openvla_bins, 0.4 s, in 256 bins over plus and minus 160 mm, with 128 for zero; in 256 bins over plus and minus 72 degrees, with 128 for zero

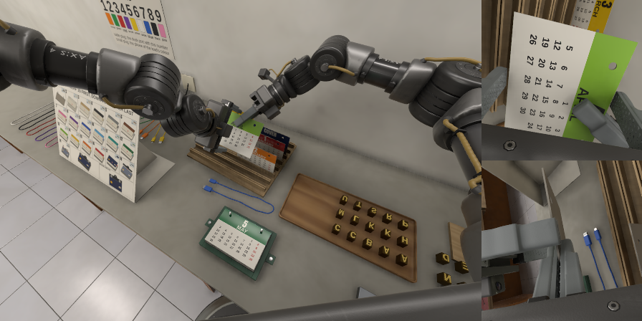R -4 -111 584, -79 52 33, 38 -1 93, 1. L -32 -89 588, 38 -1 92, 37 -91 -16, 110. Base. Head -6 50. Camera 584, 0 -65 -76

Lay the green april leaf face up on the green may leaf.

128 128 128 128 128 128 47 128 128 129 128 128 128 227 128 128 128 128 128
